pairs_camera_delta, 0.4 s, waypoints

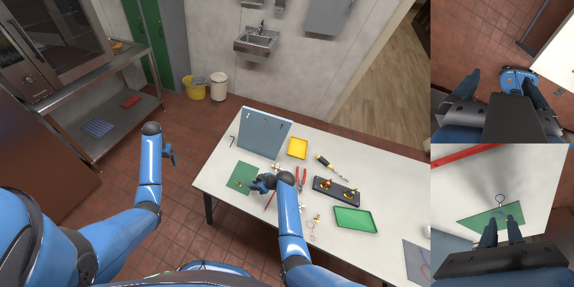R 196 214 912, -39 30 87, -64 60 -49, 24. L -249 89 873, 0 63 78, 99 12 -10, 94. Base. Camera 895, 0 -63 -78

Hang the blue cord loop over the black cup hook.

R: position x=+0 y=+24 z=+28 rotation rx=-0.5 ry=+0.8 rz=+1.1 grip=-9 | base forward=+0 left=+0 turn_left=+0.0
